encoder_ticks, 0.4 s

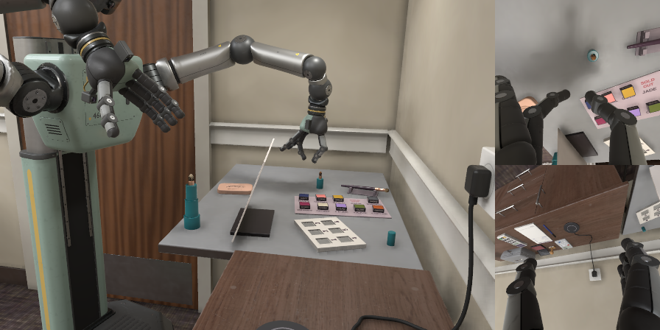R joints 154 64 -125 121 -74 2 54, 560 -341 333, 64 -1 -77, 0 100 -1, 126, tips 0 -75 145, 23 74 147, 0 74 147, -23 74 147. L joints 118 36 -139 63 -77 37 -81, 604 429 122, -10 -2 -99, 98 -17 -10, 23, tips 0 21 145, 23 -100 131, 0 -19 147, -23 -99 133. Torso joints 627. Base. Camera 1049 -885 440, -45 86 -25, 89 46 1
3801,2772,627,3426,1207,2072,2666,126,0,-75,145,23,74,147,0,74,147,-23,74,147,3386,2459,465,2762,1170,2471,1131,23,0,21,145,23,-100,131,0,-19,147,-23,-99,133,627,0,0,2048

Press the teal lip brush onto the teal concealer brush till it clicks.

3802,2774,627,3427,1206,2073,2666,126,0,-75,145,23,74,147,0,74,147,-23,74,147,3307,2387,386,2565,1193,2555,1036,22,0,21,146,23,-103,129,0,-19,147,-23,-102,129,627,0,0,2048
